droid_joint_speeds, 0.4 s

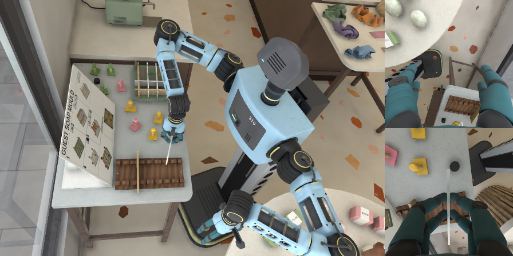R joints 108 47 -108 132 -85 78 114, 338 -125 986, 0 1 -100, -85 53 0, 0, tips 19 -8 131, 19 7 131, -19 7 131, -19 -8 131. L joints 95 84 -82 133 -81 99 46, 345 297 1049, 0 0 -100, 100 -5 0, 112, tips 19 66 131, 19 -66 131, -19 -66 131, -19 66 131. Torso joints 724. Base. Camera 691 454 2031, -35 -46 -81, -90 41 16

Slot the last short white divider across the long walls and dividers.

[0.17, 1.15, -0.20, 0.18, -0.18, 0.28, -0.06, 1.00, 0.000, 0.000, 0.000, 0.000, 0.000, 0.000, 0.000, 0.000, 0.000, 0.000, 0.000, 0.000, 0.00, 0.00, 0.00, 0.00, 0.00, 0.00, 0.00, 0.00, 0.000, 0.000, 0.000, 0.000, 0.000, 0.000, 0.000, 0.000, 0.000, 0.000, 0.000, 0.000, -0.001, 0.000, 0.000, 0.000]
